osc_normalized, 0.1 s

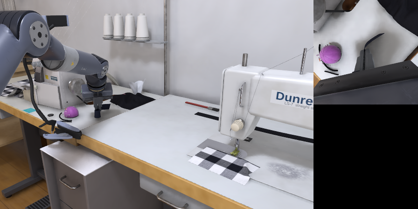R 752 -211 793, 51 9 -86, 18 -98 0, 2. Camera -261 -347 1157, 94 -10 -33, -11 -99 -1

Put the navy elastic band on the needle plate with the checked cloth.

[-0.041, -0.023, 0.087, 0.000, 0.000, 0.000, 0.97]
